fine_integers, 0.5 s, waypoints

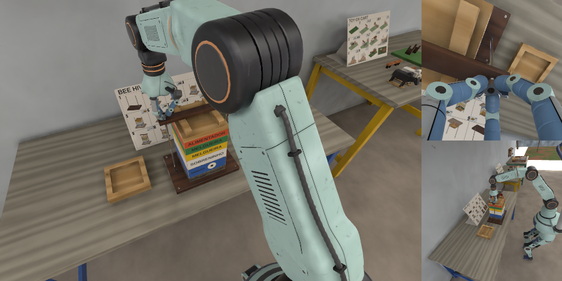R 559 17 1091, 0 1 -100, 26 96 1, 12, tips 0 -14 146, 11 6 146, -13 9 147. Base. Camera 39 167 1521, 57 -37 -74, -54 -84 0
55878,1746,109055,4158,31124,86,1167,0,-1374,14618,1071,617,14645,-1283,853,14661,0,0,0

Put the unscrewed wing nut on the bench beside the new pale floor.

55415,2386,110851,-2136,31255,25,79,0,-273,14117,-331,-180,13845,16,-147,13861,5,14,1
